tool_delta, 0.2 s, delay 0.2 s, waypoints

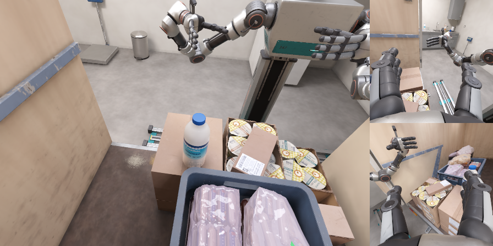R 110 292 764, 56 10 -83, -83 8 -55, 126, tips 0 -75 145, 23 74 147, 0 74 147, -23 74 147. L 416 214 576, -91 7 42, 42 -1 91, 126, tips 0 76 145, 23 -74 147, 0 -74 147, -23 -74 147. Base. Camera 1502, 3 72 69, 100 -4 0

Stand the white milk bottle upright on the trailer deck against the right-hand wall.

B500493509
